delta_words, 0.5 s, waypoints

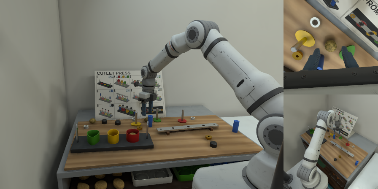R 42 399 1000, 0 100 0, 59 0 80, 50. Base. Camera 469, 1 29 96, 100 -3 0

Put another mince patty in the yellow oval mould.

R right 2 down 34 near 2 tipaway 0 close 20
